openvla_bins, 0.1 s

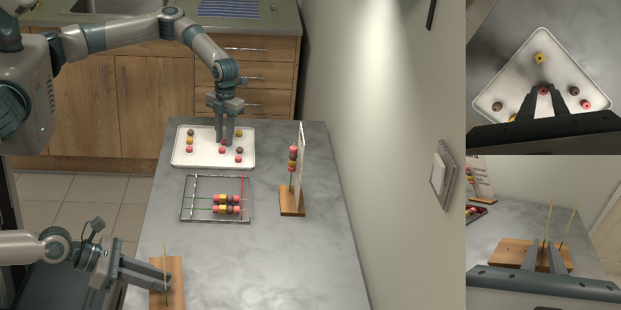R -154 289 1334, 88 37 29, 7 52 -85, 24. L -29 -49 1997, -3 86 51, 79 33 -51, 32. Base. Camera 1005, 3 -86 -51

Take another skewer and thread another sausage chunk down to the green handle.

128 128 128 128 128 128 0 128 128 128 128 128 128 40 128 128 128
